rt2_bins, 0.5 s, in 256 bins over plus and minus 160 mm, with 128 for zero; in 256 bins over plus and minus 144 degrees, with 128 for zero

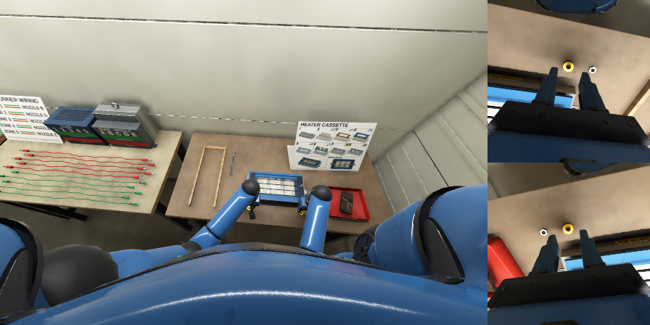R 312 -328 58, 0 0 -100, 15 99 0, 37. L 357 -51 60, 0 0 -100, 17 99 0, 37. Base. Camera 98 -5 893, 53 -4 -85, -7 -100 0

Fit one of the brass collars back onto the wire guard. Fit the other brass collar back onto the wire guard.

0 127 128 122 128 128 128 155 127 128 122 128 128 128 155 128 128 128
